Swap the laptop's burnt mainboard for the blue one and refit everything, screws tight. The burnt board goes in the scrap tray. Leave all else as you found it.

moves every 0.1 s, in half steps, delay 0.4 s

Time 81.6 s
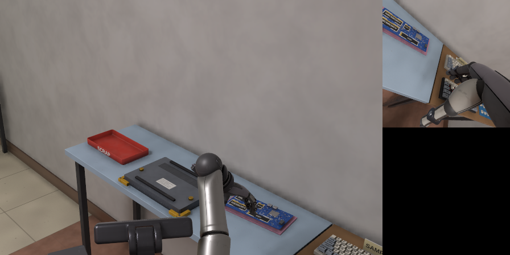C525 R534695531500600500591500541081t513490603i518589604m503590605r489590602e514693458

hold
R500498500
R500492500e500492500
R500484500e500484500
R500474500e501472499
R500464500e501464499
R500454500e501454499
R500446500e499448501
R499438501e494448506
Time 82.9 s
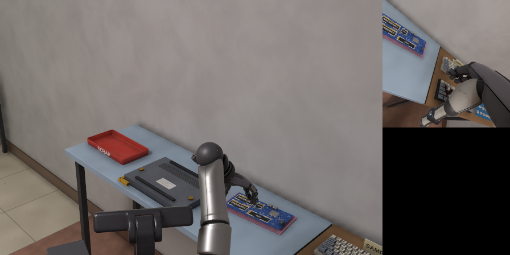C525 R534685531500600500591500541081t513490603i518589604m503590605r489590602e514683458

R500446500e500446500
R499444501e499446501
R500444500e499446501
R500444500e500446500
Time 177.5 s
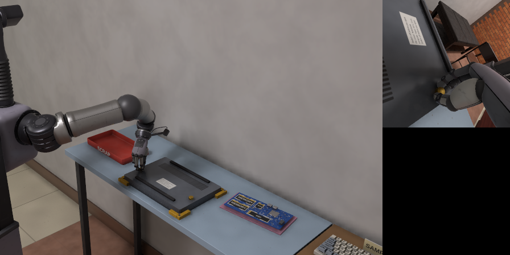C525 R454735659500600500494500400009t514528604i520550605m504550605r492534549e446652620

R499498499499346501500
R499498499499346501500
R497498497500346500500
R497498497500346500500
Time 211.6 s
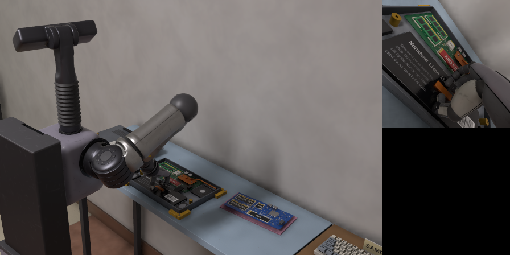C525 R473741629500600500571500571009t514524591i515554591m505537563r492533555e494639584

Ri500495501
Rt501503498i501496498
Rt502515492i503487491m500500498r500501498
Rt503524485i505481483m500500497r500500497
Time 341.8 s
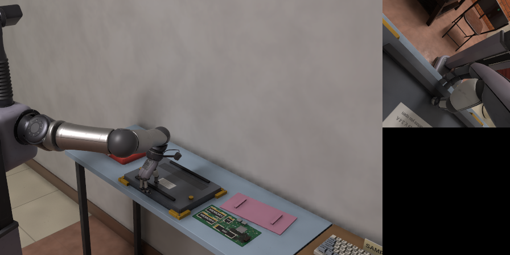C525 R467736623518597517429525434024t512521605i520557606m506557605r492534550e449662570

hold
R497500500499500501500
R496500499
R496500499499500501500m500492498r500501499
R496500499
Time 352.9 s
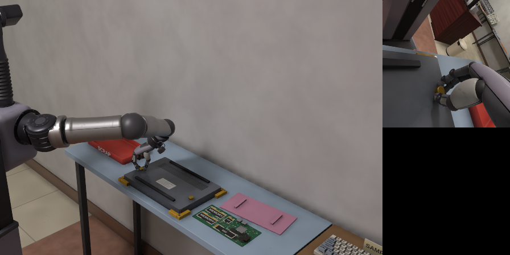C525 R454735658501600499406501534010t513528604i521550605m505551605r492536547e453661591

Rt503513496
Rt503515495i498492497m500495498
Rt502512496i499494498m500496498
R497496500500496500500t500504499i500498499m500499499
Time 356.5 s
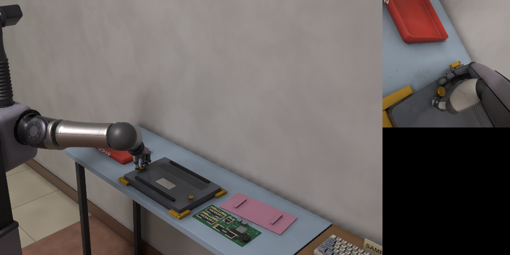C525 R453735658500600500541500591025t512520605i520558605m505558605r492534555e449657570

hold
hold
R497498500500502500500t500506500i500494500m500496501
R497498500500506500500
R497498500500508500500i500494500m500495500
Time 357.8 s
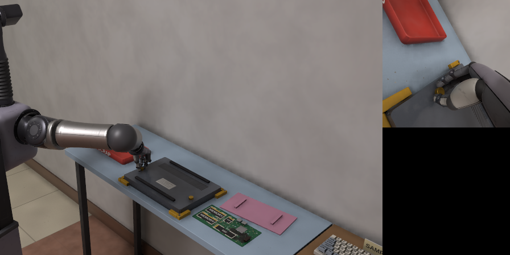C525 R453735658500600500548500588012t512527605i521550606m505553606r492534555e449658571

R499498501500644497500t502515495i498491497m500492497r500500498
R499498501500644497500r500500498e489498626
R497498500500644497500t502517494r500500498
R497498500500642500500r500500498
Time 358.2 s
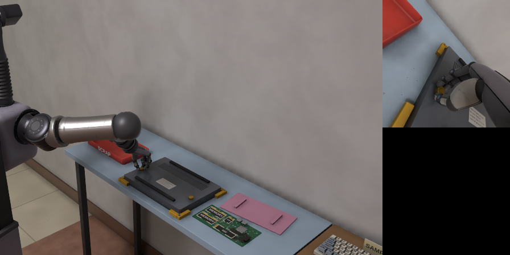C525 R453735658499600499592501540010t513528604i521550605m505551605r492534553e451651591

R497498500500642500500
R497498500500642500500r500501498
R496498501500642500500
R496498501500642500500
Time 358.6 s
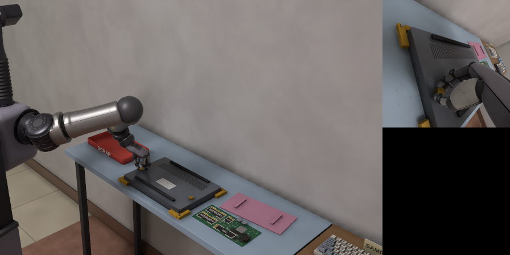C525 R453735659500600500591500459010t512528604i520549605m505551605r492534550e449651610

R496498501500642500500
R497498500500642500500t503516494r500501499
R497498500500642500500
R497498500500642500500
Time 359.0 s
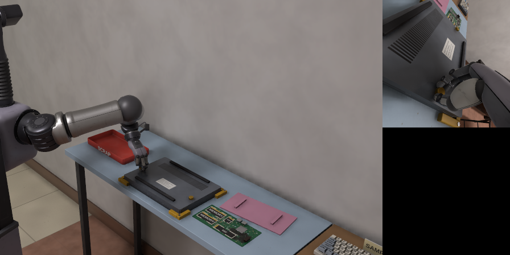C525 R453735659500600500533500405009t512528604i520549605m506551605r492535548e448655617

R497498500500642500500
R497498500500644500500
R496498499500644500500t501513495i498492497m499493497
R496498499500644500500t501510497i498494498m499494498
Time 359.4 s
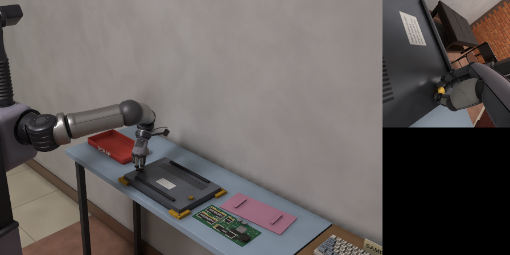C525 R454735659500600500453500412009t513529604i521549605m506551605r492536547e449660616

R497498500500642500500
R497498500500642500500m500495498
R497498500500638500500e495514373
R496498501501602501500
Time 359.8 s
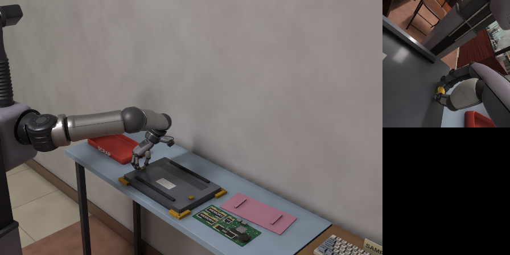C525 R454735658500600500403501474010t513528604i521549605m505551605r492536547e452661603

R497498503501558501500t501512496
hold
hold
Rt501513496i499494498
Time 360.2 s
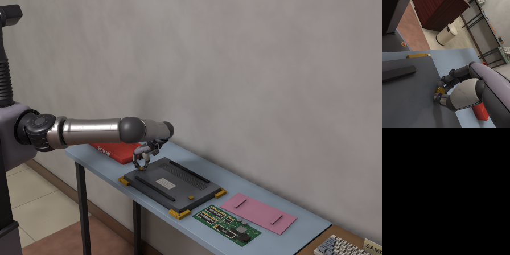C525 R453735658501600499414501551010t513528604i520549605m505551605r492536547e452662583

Rt502515495i499493498m500494498
R499496501500498500500t501508498i499496499m500497499
R499496501500496500500t500501500i499500500m500499500
R499496501500472500500t500499500i500502500m500501500
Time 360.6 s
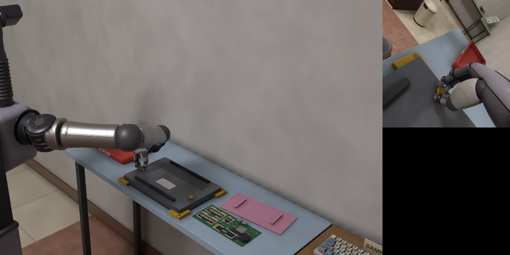C525 R453735658500600500424500565010t513528604i521549605m505551605r492536547e452663581

R499496501500430500500t500498500i500503500m500503500
R500494503500390500500t500497500i500504500m500504500
R497496503500366500500t500494500i500507500m500506500r500499502
R497496503500358500500t500496500m500504500r500499504
R496498501499356501500r500499504
R497498503499356501500t500499500r500499505
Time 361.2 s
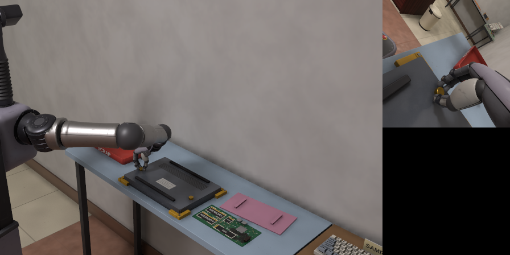C525 R453735658500600500412500547015t513525605i520552606m505553605r492536547e453662589

R497498503500356500500r500499504
R496498501500356500500r500499503
R497498500500356500500r500500502
R497496500499356499500r500500501
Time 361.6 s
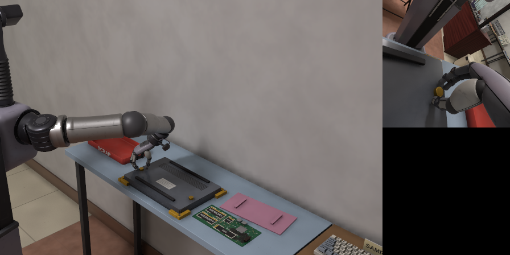C525 R453735658500600500405500469024t513521605i520558606m505558606r492535551e451661608

R497498500499356499500
R497498500499356499500
R497498500500356500500e502472482
R496498499500356500500
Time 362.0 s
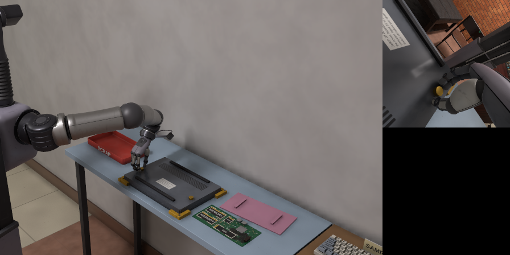C525 R453735659500600500459500409025t513521605i520558606m505558606r492534555e448658617

R496498499500356500500
R496498499500356500500
R497498500500356500500
R497498500500356500500e515494401
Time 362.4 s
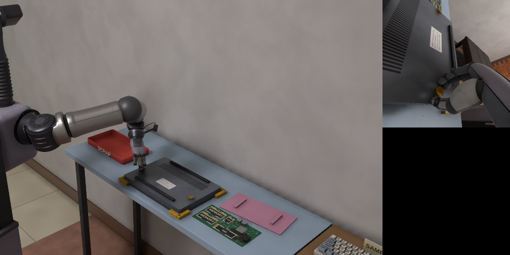C525 R453735659500600500540500408025t513521605i520558606m505558606r492534555e448653616

R497498500500356500500
R496498499500356500500
R496500499500356500500
R496500499501360499500e490556353
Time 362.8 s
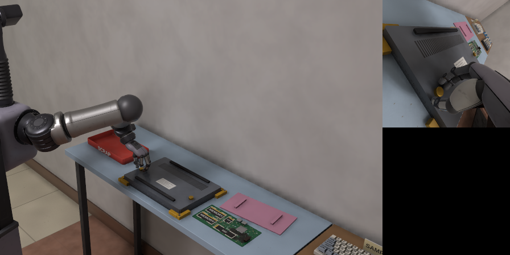C525 R453735658500600500594500467025t513521605i520558606m505558606r492534555e450650604

R497502500501370499500
R497502500501382499500e478570395
R499500504501414499500
R499500504503450497500
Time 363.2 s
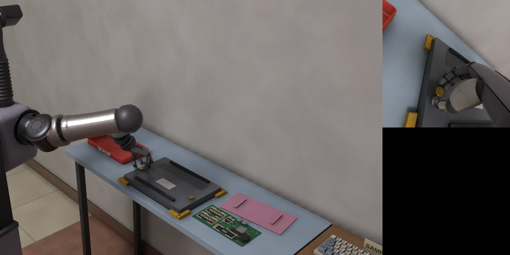C525 R453735658499600499588502547025t513521605i520558606m505558606r492534555e451654581

R499498504
hold
hold
hold
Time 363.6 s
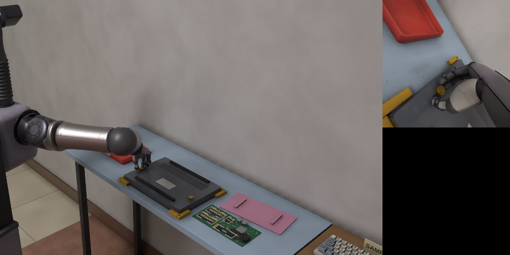C525 R453735658499600500545501590025t513521605i520558606m505558606r492534555e448663567

R500500500499504501500t500506500i499493500m500494500
R499500501499508501500
R499500501500510500500i500493500m500494500
R499500501500510500500t500505500i500493500m500494500
R499500501500508500500t500505500i500493500m500499500
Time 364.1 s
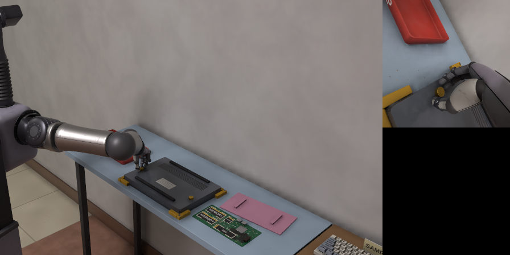C525 R453735658500600500540500592025t513521605i520558606m505558606r492534555e448663567

R499500499499514499500t500503499i499497499m500498499
R499500499497546500500t501509497i499495497m500495497r500500499
R499500499499582499500t502515494i498492496m500491496r500500497e515462567
R499500501500614500500t502516494i498490496m500490496
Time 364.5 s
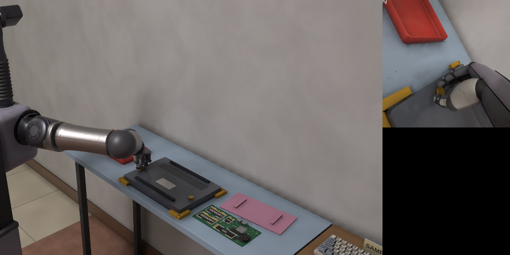C525 R453735658500600500545500589012t513526605i520550606m505552606r492534555e448662568

R497500503501630499500
R497498503501638499500r500500498
R497498503500642497500m499492496r500500498e499476644
R497498503500644497500r500500498
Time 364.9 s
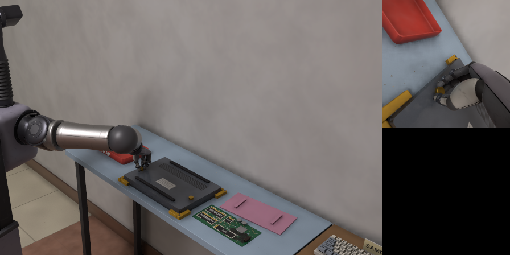C525 R453735658499600499568502573010t513529604i521551606m505551605r492534553e450656577

R497498503500644497500
R499498501500642497500m500493497r500500498
R497498500499642499500
R497498500499642499500
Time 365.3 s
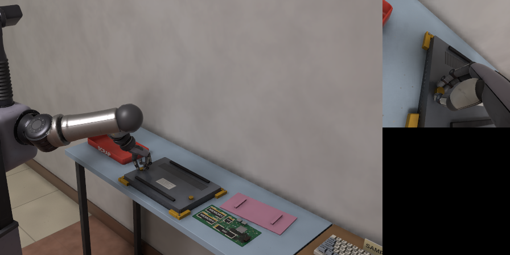C525 R453735658499600500600501503010t513528604i520550605m505550605r492534551e451651600

R497498500500644500500r500501498
R499498501500644500500
R499498501500642500500
R499498501500642500500
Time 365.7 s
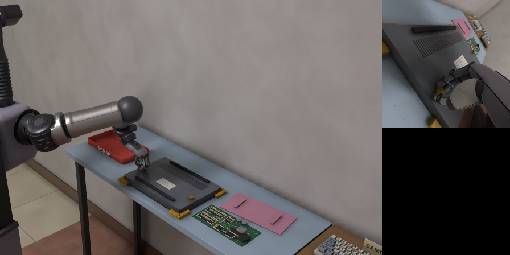C525 R453735659500600500570500429010t512528604i520549605m505550605r492534549e449653614

R497498500500642500500r500501500
R497498500500642500500
R497498500499642499500e517522449
R497498500499642499500t503512496i498493497m500494497
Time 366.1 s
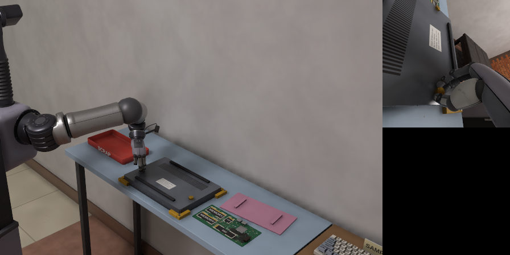C525 R453735659500600500496500400010t512528604i520549605m505551605r492535547e448658618

R497498500500642500500t502510497i498494498m500495498e522522411
R497498500500642500500
R499498499500644500500i499493498
R499498499500644500500
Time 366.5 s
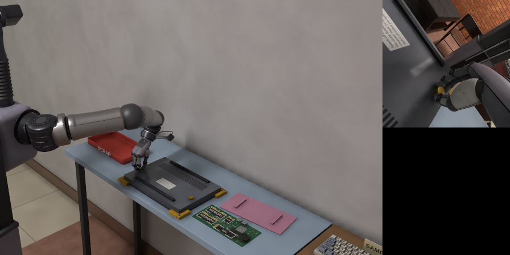C525 R453735658500600500424500435010t512528604i520550605m505551605r492536547e451662611

R499498499500642500500
R497498500501610501500t502512496i498493497m499494497
R497498500501566501500t502514495i498492497m499493497
hold
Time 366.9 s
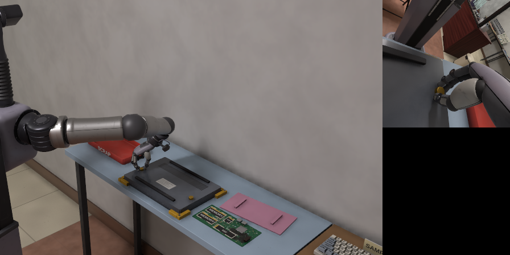C525 R453735658501600500401501511010t513528604i520550606m505551605r492536547e453663593

Rt502511497i499493498m500495498
hold
hold
R499496501500496500500t501507498i499496499m500497499
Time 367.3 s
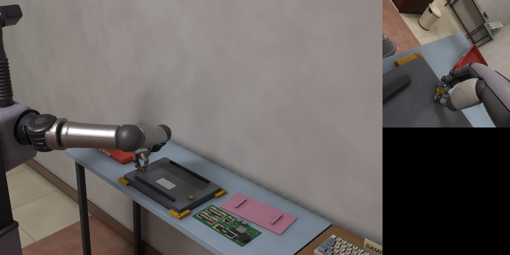C525 R453735658500600500423500564010t512528604i520550605m505551605r492536547e452664580

R499496501500488500500t500502500i499499500m500499500
R499494501500450500500t500499500i500501500m500501500
R499494501500406500500t500498500i500502500m500502500
R499496501500374500500t500497499i500503499m500504499
R497496503500360500500t500495499i500507499m500505499r500500501
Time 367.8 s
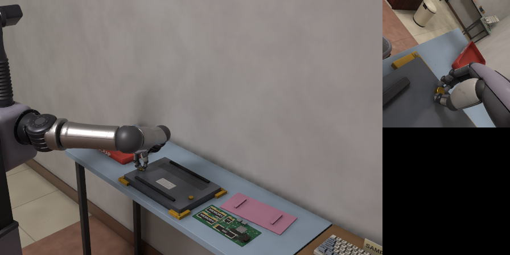C525 R453735658500600500423500564011t513527604i521550606m505551605r492536547e452664581

R497498503500356500500t500495500m500505500r500499504
R497498503500354500500i499504500r500498505
R497498503499356501500r500498505
R497498500499356501500r500499504
